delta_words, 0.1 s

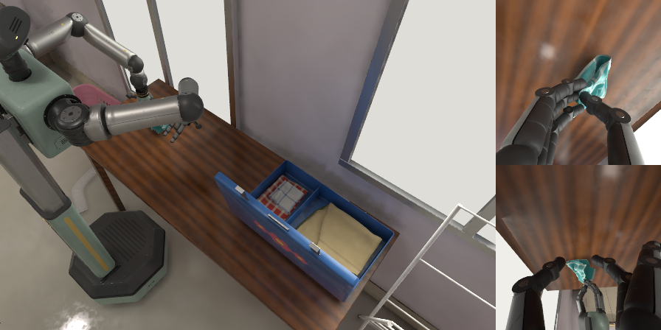R -300 1282 1182, -24 95 19, -65 -1 -76, 40, tips 0 -30 145, 23 98 133, 0 28 146, -23 99 132. L -494 1346 1312, 1 100 -1, 35 1 94, 0, tips 0 11 144, 23 2 144, 0 -7 147, -23 4 144. Base. Camera 1452, 0 80 60, 100 0 0

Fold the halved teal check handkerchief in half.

R right 0 open 1t500500500i500505495m500500500r500504496 L right 1 up 8 away 5 cw 1t500490495i500501500m500509497r500500499 B500500500
